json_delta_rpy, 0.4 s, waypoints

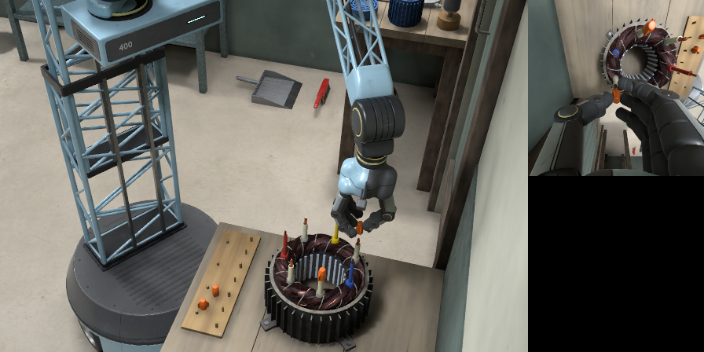R 826 118 1072, -1 -1 -100, -83 -56 1, 9, tips 0 -17 176, 30 11 177, 0 16 178, -30 11 177. Base. Camera 1484 -677 2140, -57 46 -68, 62 78 1

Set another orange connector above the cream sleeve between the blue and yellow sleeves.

{"arm": {"position": {"x": 1.9, "y": 1.0, "z": -9.6}, "rotation": {"roll": 0.2, "pitch": -0.3, "yaw": 0.0}, "grip": 0.00, "thumb": {"thumb_x": 0.0, "thumb_y": 4.9, "thumb_z": -2.1}, "index": {"index_x": 0.0, "index_y": -1.0, "index_z": 0.0}, "middle": {"middle_x": 0.0, "middle_y": -6.2, "middle_z": -2.4}, "ring": {"ring_x": 0.0, "ring_y": -0.5, "ring_z": 0.0}}, "base": {"forward": 0.1, "left": 0.0, "turn_left": 0.0}}
